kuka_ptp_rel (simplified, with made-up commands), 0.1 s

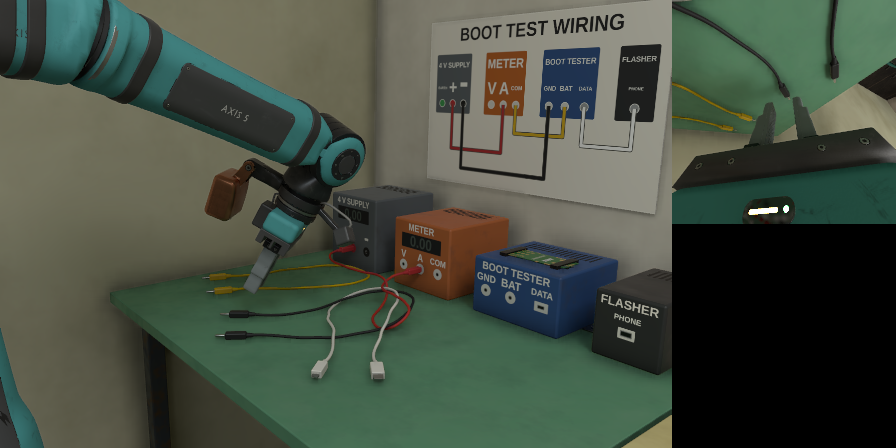R joints -26 -11 123 24 86 -128, 377 257 60, -42 25 -87, -52 -86 0, 25. Camera 153 -617 344, 36 91 -22, 93 -37 0

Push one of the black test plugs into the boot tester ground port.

PTP_REL {A1 -0.60, A2 0.37, A3 0.18, A4 -0.49, A5 0.13, A6 -1.67}
